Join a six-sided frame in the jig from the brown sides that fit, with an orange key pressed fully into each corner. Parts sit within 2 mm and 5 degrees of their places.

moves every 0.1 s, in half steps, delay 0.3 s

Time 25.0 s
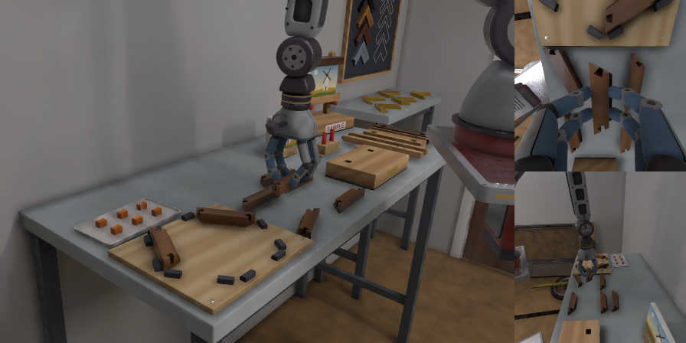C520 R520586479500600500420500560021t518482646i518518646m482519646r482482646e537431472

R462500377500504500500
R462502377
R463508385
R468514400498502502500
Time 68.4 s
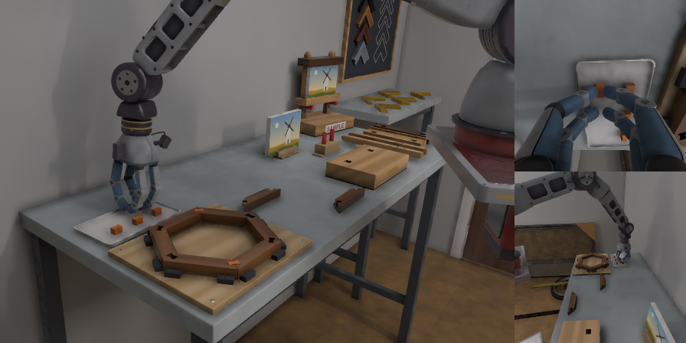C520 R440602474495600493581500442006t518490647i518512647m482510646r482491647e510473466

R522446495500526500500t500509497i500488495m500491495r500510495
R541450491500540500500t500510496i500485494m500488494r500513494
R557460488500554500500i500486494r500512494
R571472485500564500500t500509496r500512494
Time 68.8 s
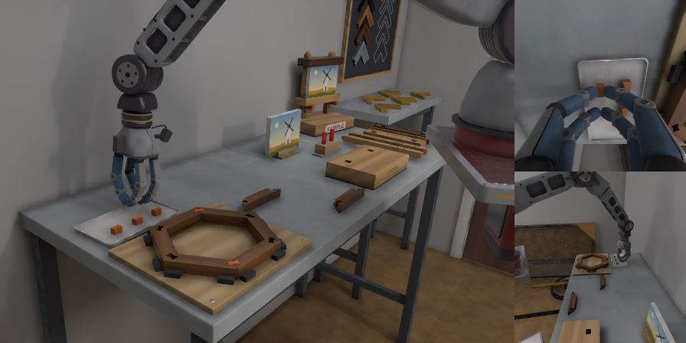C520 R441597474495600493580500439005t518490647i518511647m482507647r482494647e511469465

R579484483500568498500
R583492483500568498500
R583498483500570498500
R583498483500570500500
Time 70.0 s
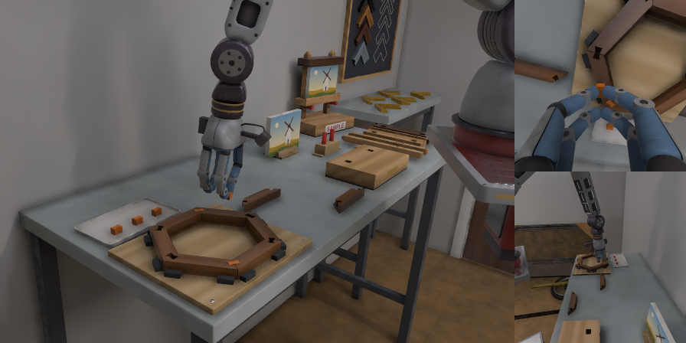C520 R486588464492600504457500409003t518492647i518510646m482506646r482495646e527438457

R508516499
R502510500
hold
hold
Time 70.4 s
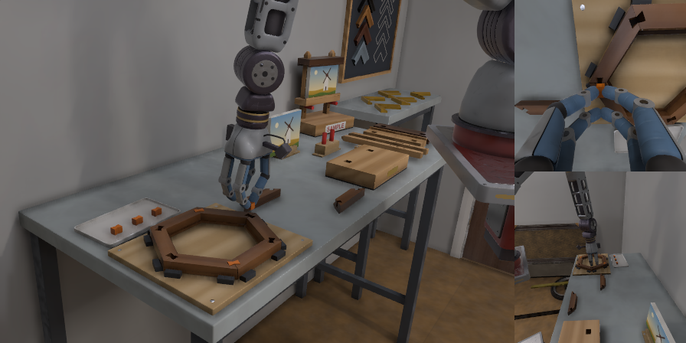C520 R496591462493600505438499421003t518492647i518510646m482506646r482495646e527438456

R500504500
R500508500
R500510502500502500500
R500510502
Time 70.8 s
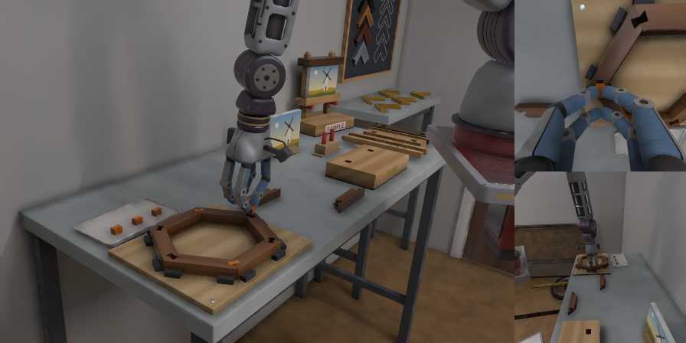C520 R497592462493600505438499421003t518492647i518510646m482506646r482495646e527439456

R500510500
R500510500
hold
hold
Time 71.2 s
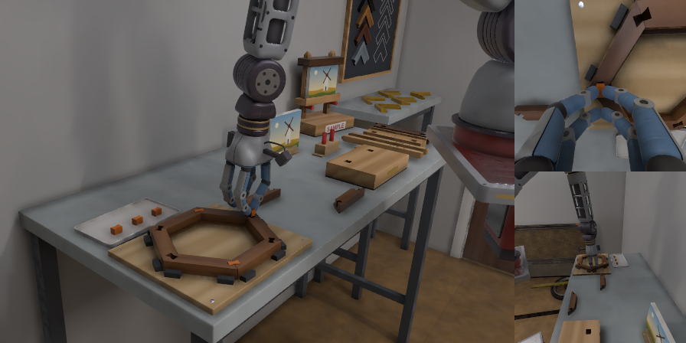C520 R497594462493600505438499422003t518492647i518510646m482506646r482495646e526440456

hold
Rt500505498i500493498m500494498r500506498
R500500500498500498500t500501500i500499500m500499500r500501500
Rt500499500i500501500m500501500r500499500
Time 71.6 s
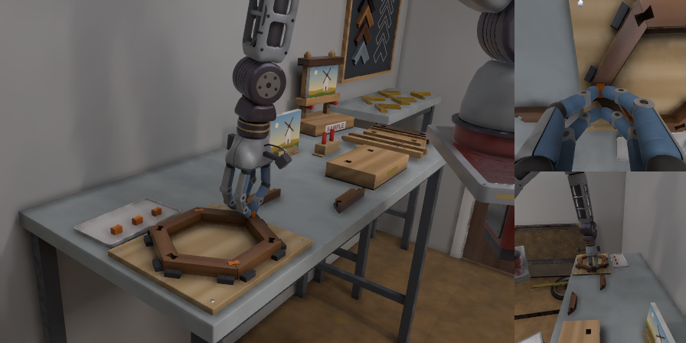C520 R497595462493600505438499422003t518492647i518510646m482506646r482495646e525441456

hold
Rt500499499i500501499m500501499r500499499
Rt500499500
Rt500495500i500504500m500504500r500496500
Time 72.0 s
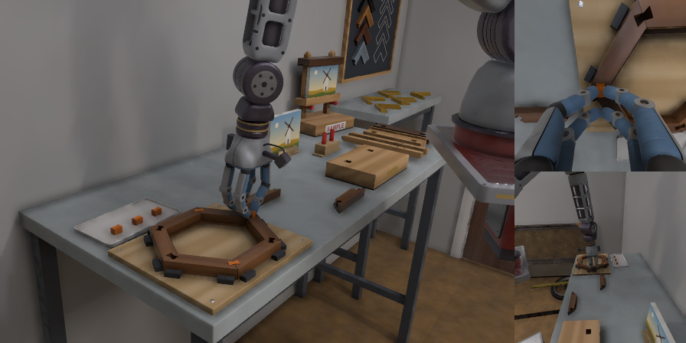C520 R497595462494600504438499422006t518490647i518512647m482508646r482493646e525441456

Rt500496500
Ri500502500m500504500r500495500
Rm500503501r500496501
R500498500t500499500m500503501r500495501
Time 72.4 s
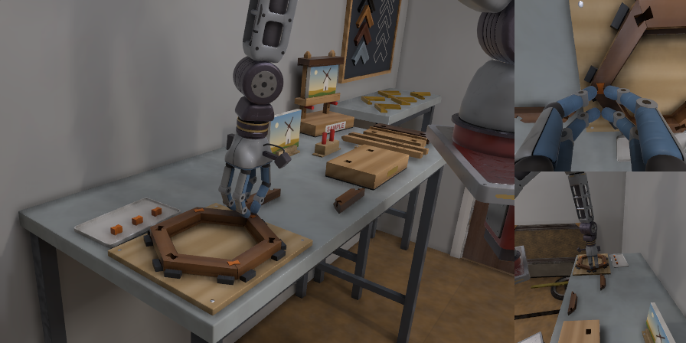C520 R497595462494600504438499422011t518487647i518514646m482510646r482491646e525441456

R496488502t500496500i500503500m500505500r500494500
R488478503500506500500r500495500
R467478510500524500500t500498500i500502500m500503500
R447484515500546500500
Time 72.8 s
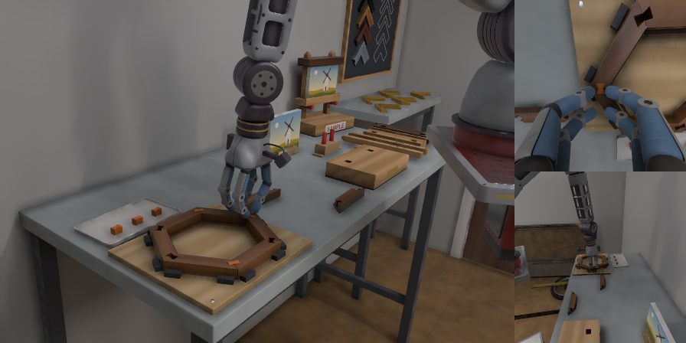C520 R497595462494600504438499422014t518485647i518515646m482514647r482486647e525441456

R435492518502562500500
R433496518502568500500
R433498520500570500500
R433498520500572500500
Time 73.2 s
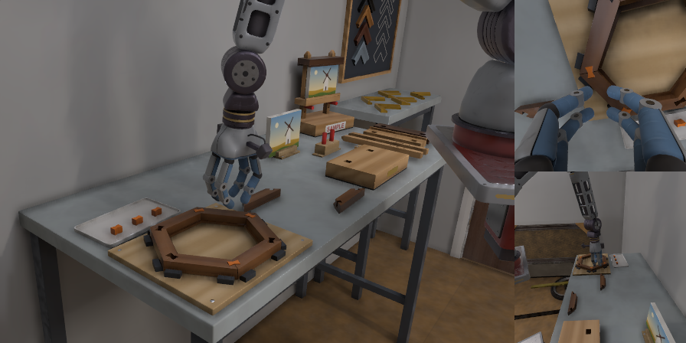C520 R489591465495600505422499438020t518482647i518518646m482517646r482482647e526440457

R433500518502572500500
R431502518502572500500
R433504520502572500500
R433508520500570500500
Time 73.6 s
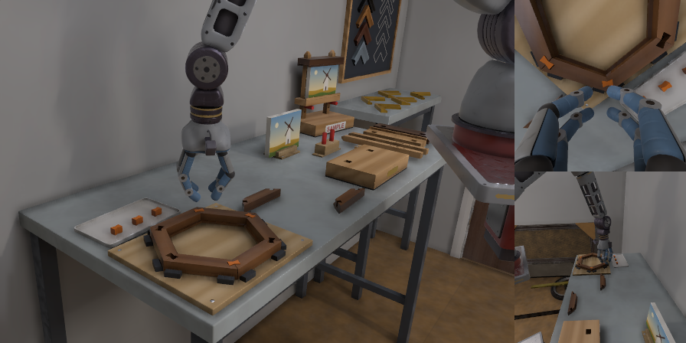C520 R475591469499600508401500484020t518482647i518518646m482517646r482482647e522445458

R437516518500566502500
R443522516502560502500
R461528512502540500500
R480532507500518500500
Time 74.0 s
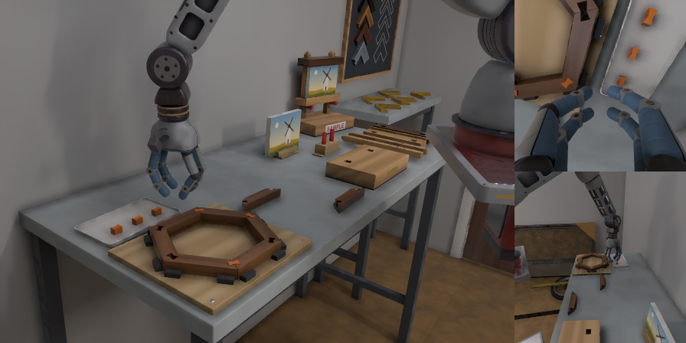C520 R461592473504600508406501534020t518482647i518518646m482517646r482482647e517453459

R494522504500506500500
hold
hold
hold
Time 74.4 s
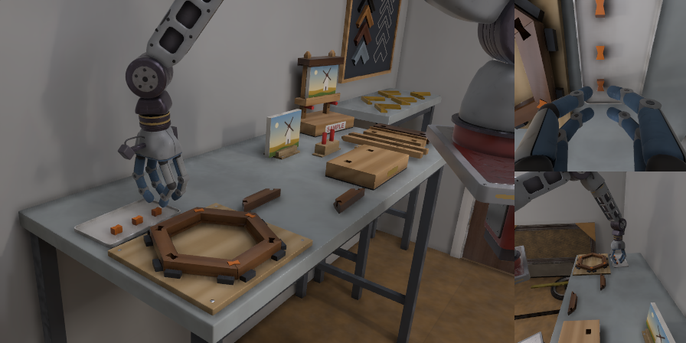C520 R454598475505600507417500556020t518482647i518518646m482517646r482482647e513463461

hold
R500508498500498500500
R502516498500496500500t500502500i500499500m500499500r500502500
R502522500t500505500i500495500m500495500r500505500
R500518500t500505500
R498512500t500505500i500495500m500495500r500505500
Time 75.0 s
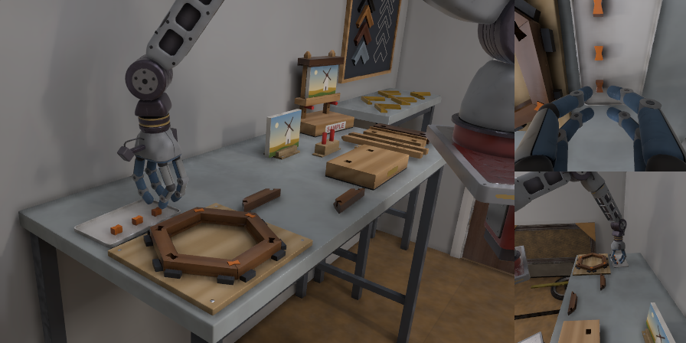C520 R454598475505600507417500556020t518482647i518518646m482517646r482482647e512464461

R500504500t500505500i500495500m500495500r500505500
Rt500505500i500495500m500495500r500505500
Rt500505500i500495500m500495500r500505500
R500496500t500500499i500500499m500495500r500505500
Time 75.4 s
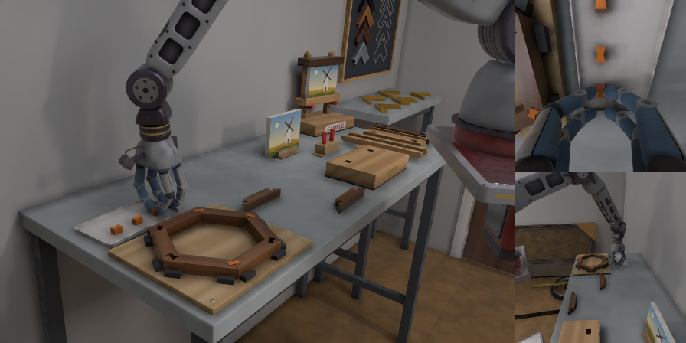C520 R454602475505600507417500555010t518488647i518513646m482513646r482487647e511467461

R500480500t500502499i500497499m500499500r500501500
R504462498t500506497i500492496m500495497r500505497
R515448491500496500500t500510497i500487495m500491495r500510495
R527446482500492500500t500511496i500484494m500488494r500512494
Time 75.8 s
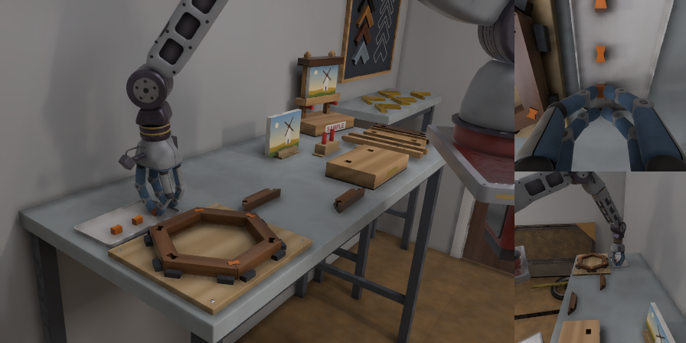C520 R455602475505600507417500555005t518490647i518512647m482507647r482492647e511466461

R546452471500488500500
R565464460500484500500
R586478447500480500500
R598488440500478498500i500485493
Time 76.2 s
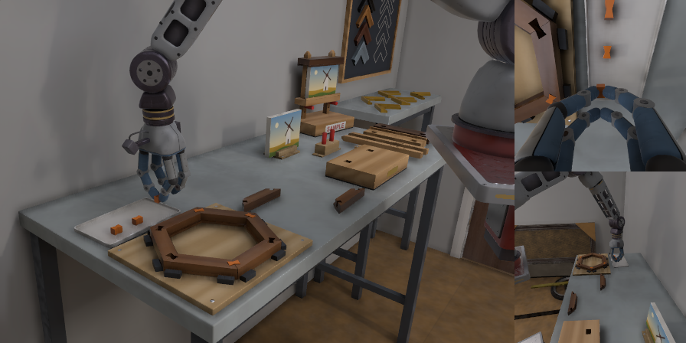C520 R457592473505600508415500553003t518492647i518511647m482506645r482494646e515458460

R606496435500476498500
R611500433500474498500
R613500431498474500500
R611502433498476500500
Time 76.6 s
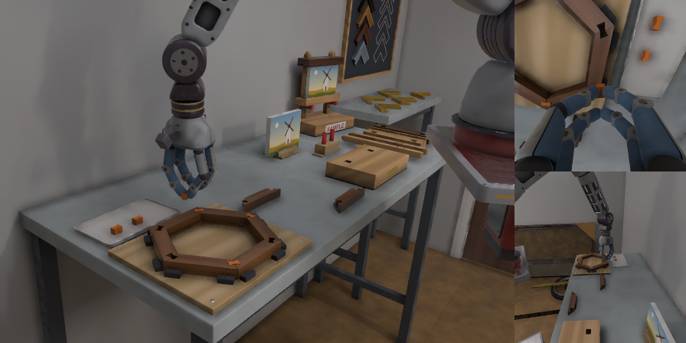C520 R474587463503600508409500541003t518492647i518510647m482506645r482494646e522445453

R602508438500478498500
R588514446500482498500
R563518462500488498500
R537522478
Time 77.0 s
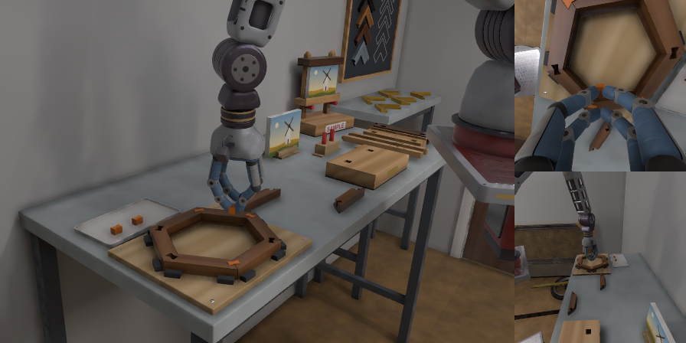C520 R496587449501600509403499524003t518492647i518510647m482506645r482494646e529436444

R517522491
R506516496
hold
hold
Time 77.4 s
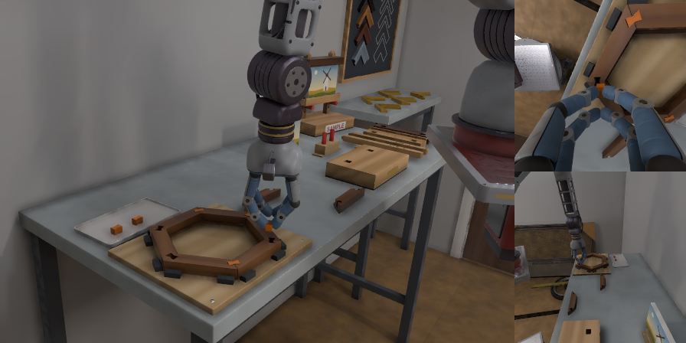C520 R510590440501600509401500514003t518492647i518510647m482506645r482494646e530436436

hold
R500504500
R500508500
R500510500
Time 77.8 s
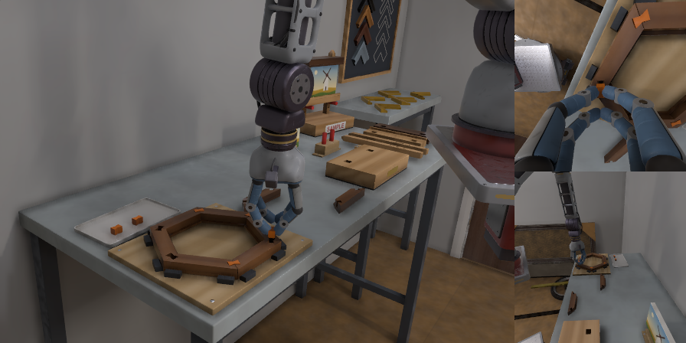C520 R511592439502600509401500515003t518492647i518510647m482506645r482494646e528437436

R500510500
R498510498
R498508498
R500506500
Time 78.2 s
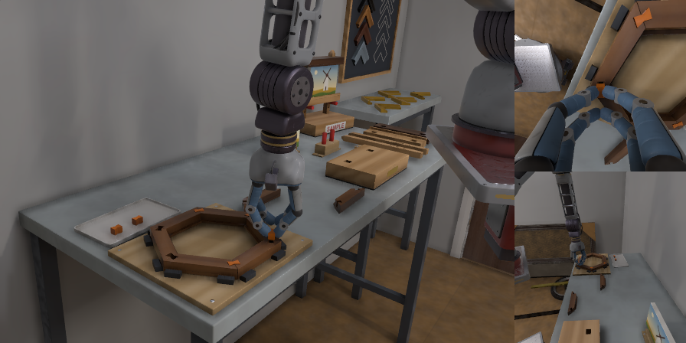C520 R511594439502600509401500515003t518492647i518510647m482506645r482494646e528438436

hold
hold
hold
R498500500
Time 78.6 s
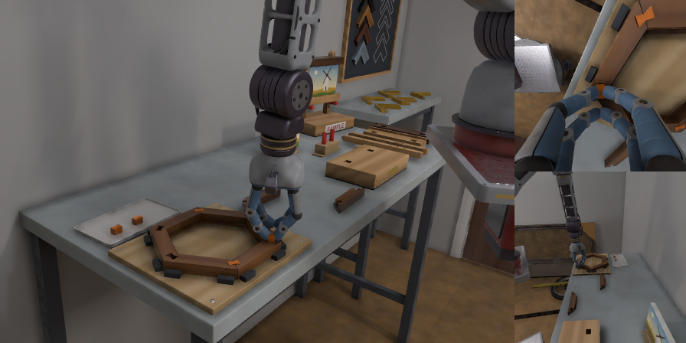C520 R511595439502600509401500515002t518492647i518511647m482506645r482494646e527439435

R498496500
R498492500
R500490498
hold
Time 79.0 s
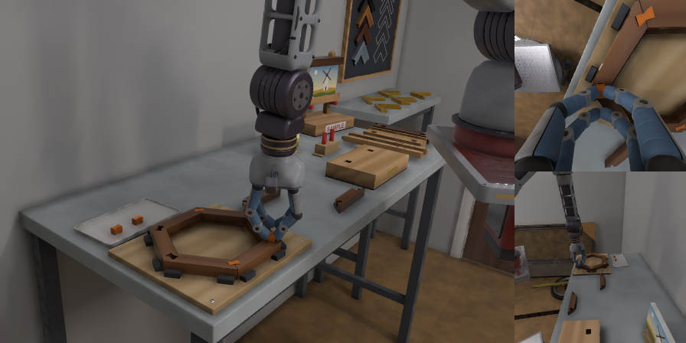C520 R511595439502600509401500515002t518492647i518511647m482506645r482494646e527439436

R500498500
hold
hold
R500504500
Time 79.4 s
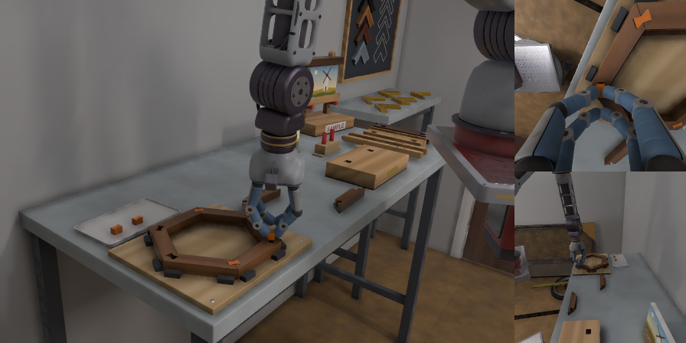C520 R511593439502600509401500515003t518492647i518511647m482506645r482494646e528438435

R500508500
R500510500
R500508500
R500506500
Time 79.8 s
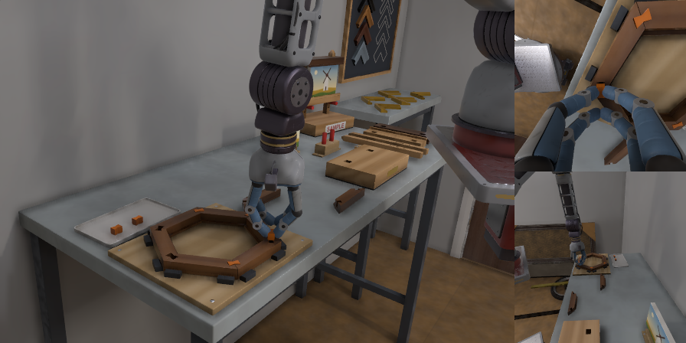C520 R511594439502600509401500515003t518492647i518511647m482506645r482494646e528438435

hold
hold
R498500502498500500500t500507496i500489495m500492496r500508496
Rt500502499i500496499m500497499r500503499
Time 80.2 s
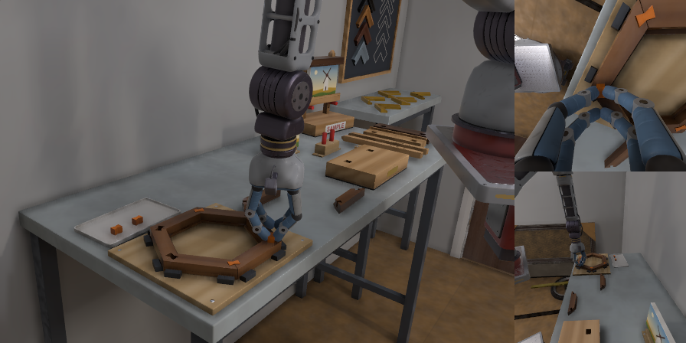C520 R511595439502600509401500515003t518492647i518511647m482506645r482494646e526440435

Rt500499500i500501500m500501500r500499500
hold
Ri500501500m500501500r500499500
Rt500499500i500501500
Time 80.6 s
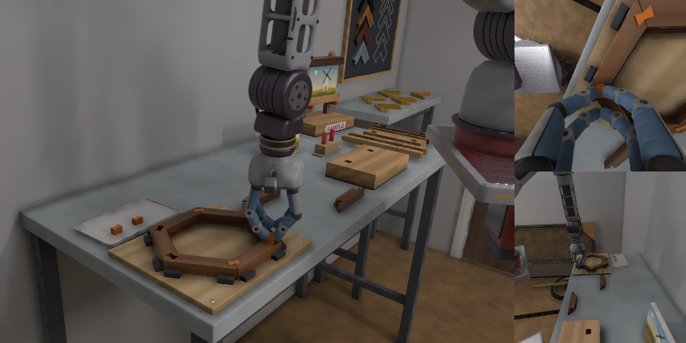C520 R510595440502600508401501515004t518491647i518511647m482506646r482494646e526440436

Rt500497500i500503500m500503500r500497500
R500502500t500495500i500505500m500505500r500495500
Rm500505500r500495500
Rt500497500m500504501
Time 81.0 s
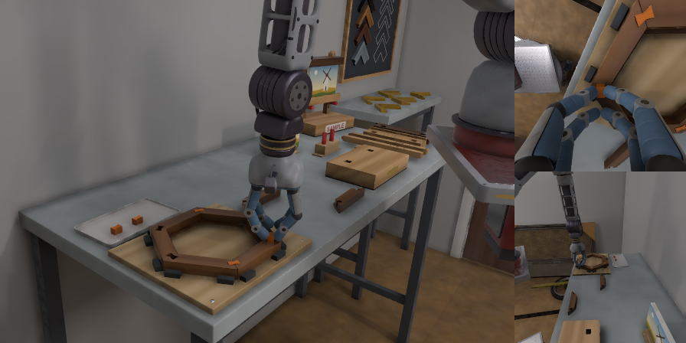C520 R510595439502600508401501515007t518489647i518512647m482508646r482492646e526440436

R500498500t500498500i500503500m500503501r500497501
R498486500t500495500i500507500m500505501r500495501
R490476503t500497500i500505500
R465472514500504500500i500501500
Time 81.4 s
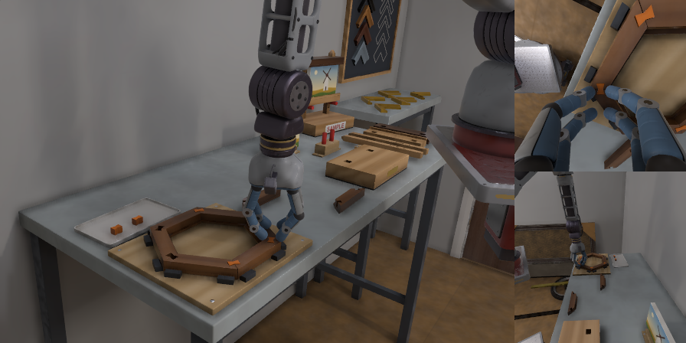C520 R510595439502600508401501515014t518485647i518516646m482513646r482487646e526440436

R438480524500510500500i500498500m500502500r500498500
R412486532500518500500
R393492539500522500500
R385496545500524500500
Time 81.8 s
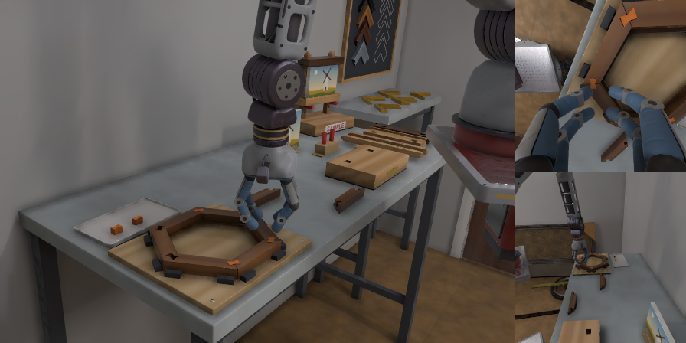C520 R506591441502600508401500517022t518482647i518520647m482517647r482483647e528437437

R383500545500526502500
R383500545502526502500
R383502545502524500500
R385506543502524500500
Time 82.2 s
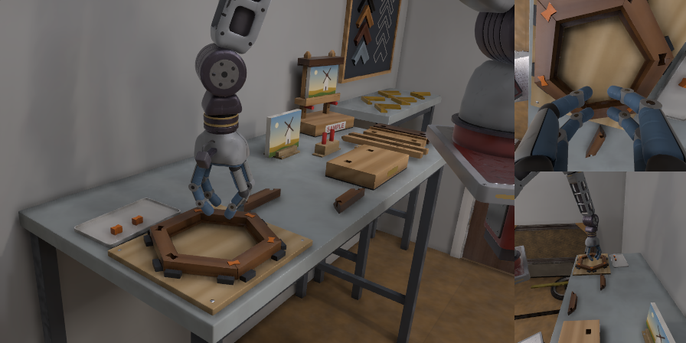C520 R484589450503600507405501532021t518482647i518518646m482518647r482482647e525441444

R391510541500524502500
R408520534500520502500
R428528527500514502500
R457534515
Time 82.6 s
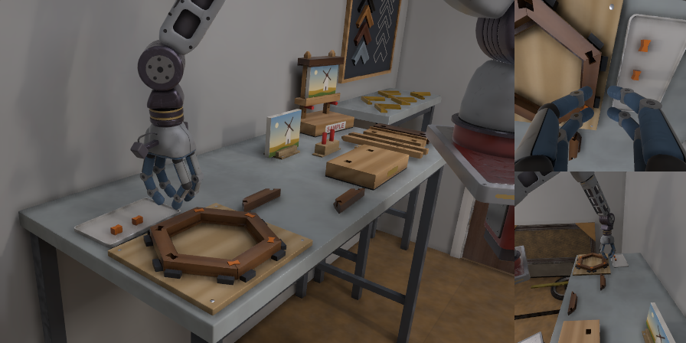C520 R460590459505600507413501549021t518482647i518518646m482518647r482482647e517452451

R480532507502502502500
R494522502
hold
hold
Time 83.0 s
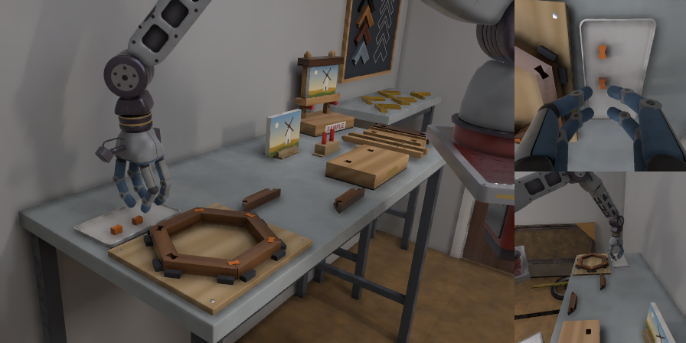C520 R448596464505600507417501556021t518482647i518518646m482518647r482482647e511465454

R500500500
R500502500
R500508500
R500516500t500503500i500499500m500497500r500503500
R500520500t500506500i500495500m500494500r500506500
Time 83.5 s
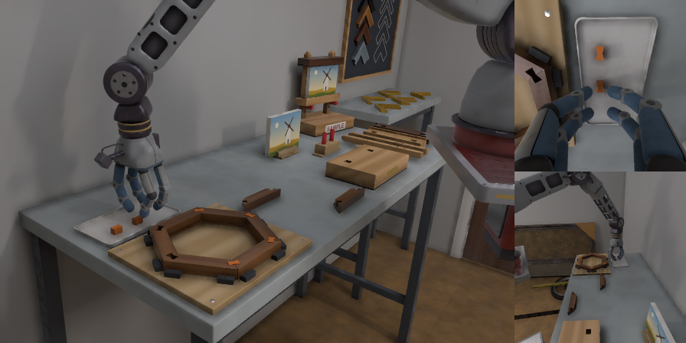C520 R447598464505600507417500556021t518482647i518518646m482518647r482482647e510468454

R500518500t500506500
R500512500t500506500i500495500m500494500r500506500
Rt500506500i500495500m500494500r500506500
Rt500506500i500495500m500494500r500506500
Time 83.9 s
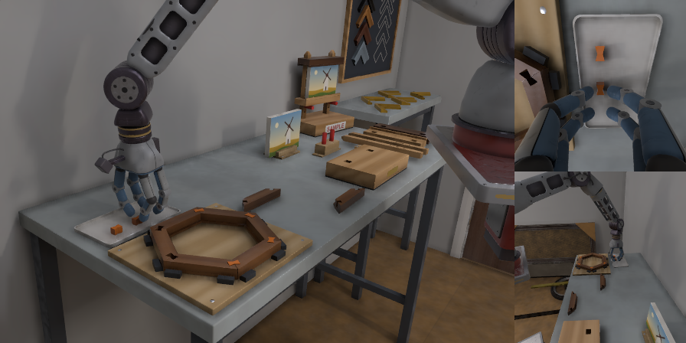C520 R447600464505600507417500556016t518485647i518517647m482516647r482484647e510470454

Rt500501500i500499500m500494500r500506500
R500496500t500503498i500495498m500496498r500504498
R500482500t500507497i500490496m500493496r500507496
R500466498500498500500t500510495i500486494m500488493r500512493
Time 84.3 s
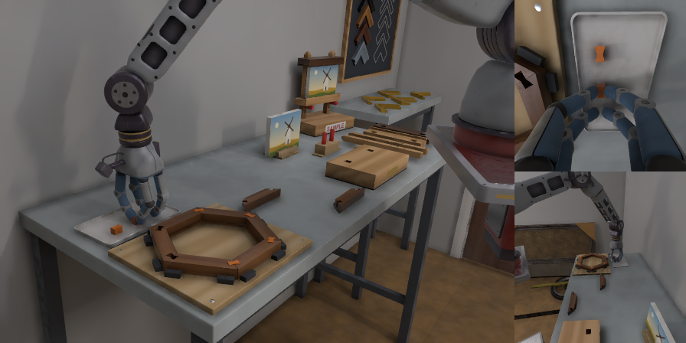C520 R447602464505600507417500556005t518491647i518513647m482509647r482491647e509471454

R504456494500490500500i500486494
R509456489500480500500t500510496i500486494
R515462481500476498500m500488495r500511495
R522470471500474498500
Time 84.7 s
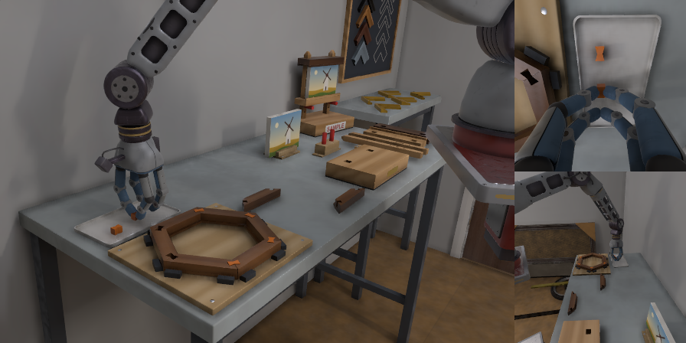C520 R447598464504600507417500556003t518492647i518512647m482506646r482494646e510468454

R529480462500472500500i500485494
R535490454500470500500
R539500448500466500500
R542506447500466500500
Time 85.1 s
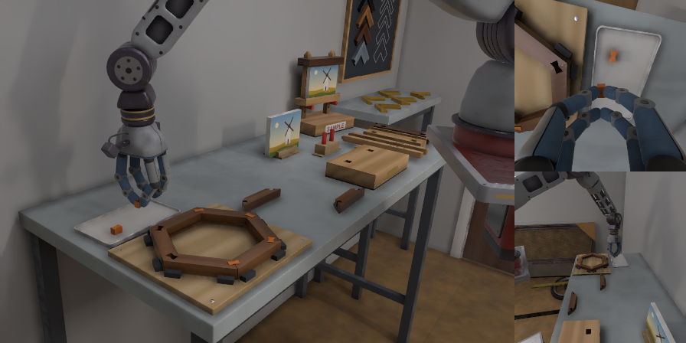C520 R450590460504600508409500542003t518493647i518512647m482506646r482494646e513460452

R533510460500476500500
R518512477
R507512490498496500500
R502510496
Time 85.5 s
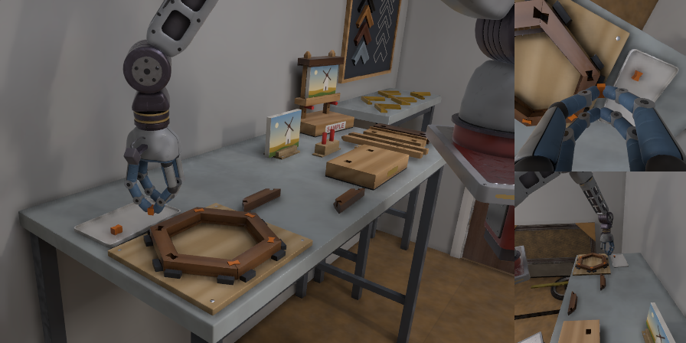C520 R458590450501600509402499519003t518493647i518511647m482505646r482494646e516454445

R500506500500500500500
hold
hold
hold
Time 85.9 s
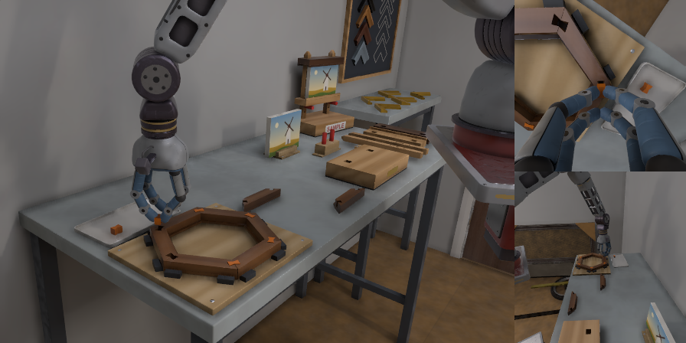C520 R460592447501600508401499514003t518493647i518511647m482505646r482494646e516454443

R500504502
R500508502500502500500
R502510500
R502510500
R500510500
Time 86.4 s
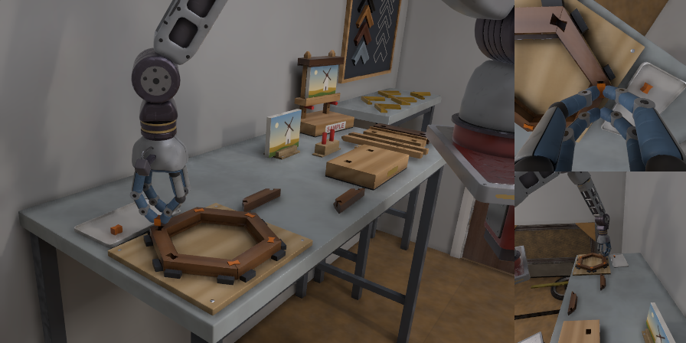C520 R460593447501600509401499514003t518493647i518511647m482505646r482494646e516454443

R500510500
hold
hold
hold
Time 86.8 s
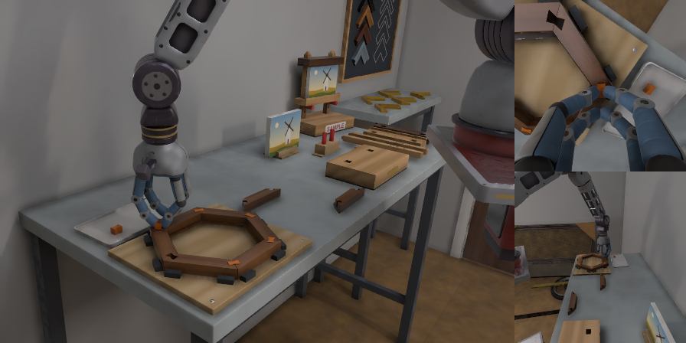C520 R460595447501600509401499515003t518493647i518511647m482505646r482494646e515456443

R500502500498500500500t500507497i500489496m500491496r500509496
Rt500502499i500496499m500497499r500503499
Rt500499500i500501500m500501500r500499500
hold
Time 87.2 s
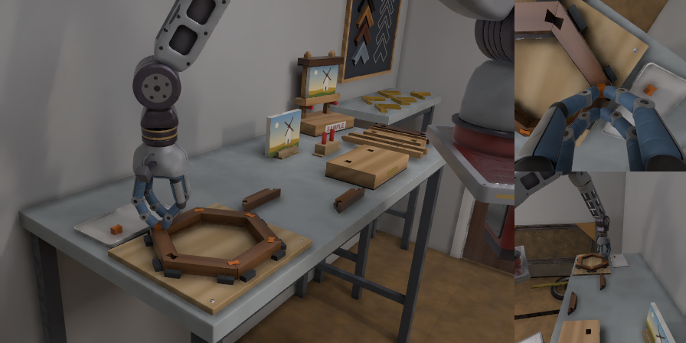C520 R460595447501600509401499515002t518493647i518511647m482505646r482494646e515456443

Rt500499500i500501500m500501500r500499500
Ri500501500
Rt500497500i500503500m500503500r500497500
Rt500493500i500506500m500506500r500495500
